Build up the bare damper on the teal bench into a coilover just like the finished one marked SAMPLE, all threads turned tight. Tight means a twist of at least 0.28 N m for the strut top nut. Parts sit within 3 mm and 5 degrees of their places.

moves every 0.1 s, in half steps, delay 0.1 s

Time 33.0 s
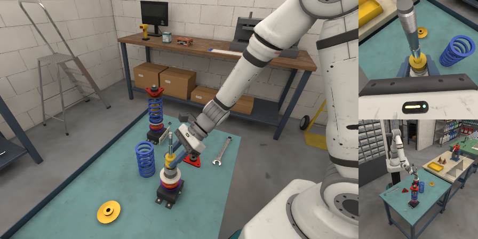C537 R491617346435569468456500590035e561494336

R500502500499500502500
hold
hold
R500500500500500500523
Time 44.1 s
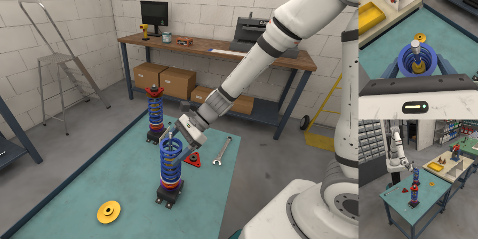C537 R490606346433567469456497590089e568489330

hold
hold
R500500500
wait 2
R510494503
R520486510
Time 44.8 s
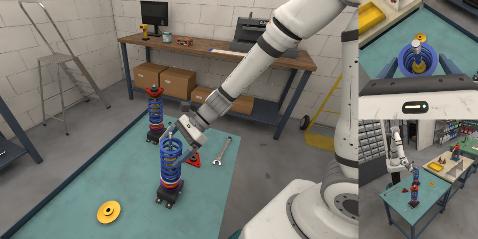C537 R491606346433567469456498590098e568489330

R531472514501502498500
R532462512505504496500
R512450500509508493500
R482444487512514491500
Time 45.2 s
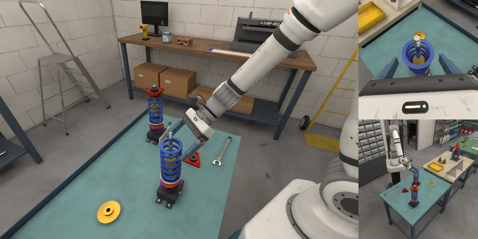C537 R496600348433569472458496591098e574486326

R453436477515520495500
R436432471514524497500
R427446462510530499500
R423468454504534498500
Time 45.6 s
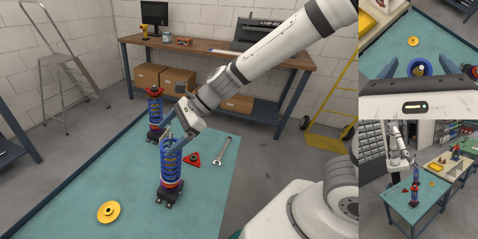C537 R486587344433574489472489595098e582482313

R426500452499536497500
R431524452498536496500
R437548453495538497500
R441560454495538497500
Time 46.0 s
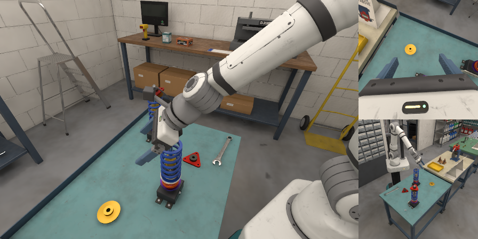C537 R469590333435576508500490599098e574484309

R443570459496538500500
R442572465496536502500
R441576470498534508500
R445582475498536511500
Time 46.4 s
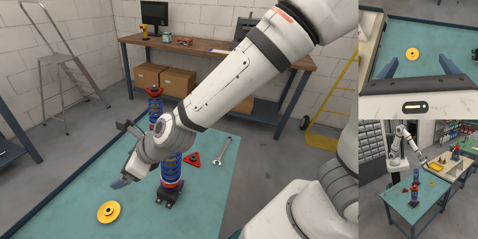C537 R457605326439575523527492596098e554490307

R451588480498534511500
R457596486500532512500
R463600492499530513500
R464600495499528513500
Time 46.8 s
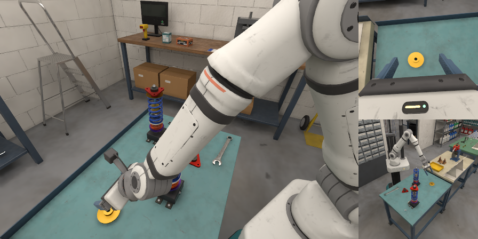C537 R449622323440571536547495588098e537500303

R466592498499522513500
R468580502500514512500
R478558506500508507500
R487536506
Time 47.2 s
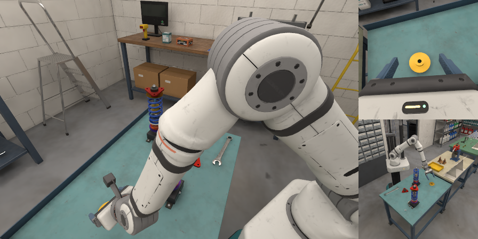C537 R442641323440566545559499581098e520517299

R495516504
hold
hold
hold
R499510502500500500460
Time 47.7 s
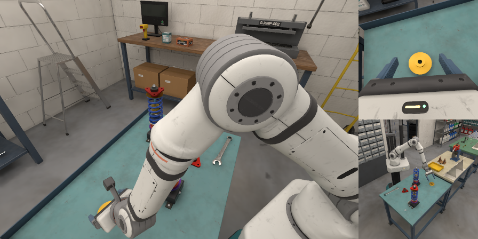C537 R441644323440566545560500580098e516521299

R497522505500500500460
R493540508500500500460
R489550510499500502460
R488550509
